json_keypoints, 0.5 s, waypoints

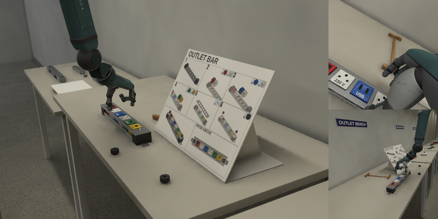R 508 -308 933, 25 15 -96, 52 -85 0, 45, tips 15 6 124, 15 88 125, 6 43 74. Base. Camera -746 -593 1343, 94 10 -32, 9 -99 -6
{"arm": {"points": [478.5, -326.1, 1047.6, 491.3, -280.0, 932.9, 525.0, -335.4, 932.7], "thumb": [15.4, 5.6, 124.4], "index": [15.0, 87.6, 125.3], "middle": [6.2, 43.3, 73.9]}, "base": [0.0, 0.0, 0.000]}

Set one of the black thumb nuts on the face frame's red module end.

{"arm": {"points": [478.1, -325.8, 1047.4, 478.0, -258.4, 932.4, 538.6, -357.2, 932.9], "thumb": [15.3, -12.6, 123.0], "index": [24.0, 105.8, 124.2], "middle": [6.0, 104.4, 125.4]}, "base": [0.1, 0.0, -0.001]}
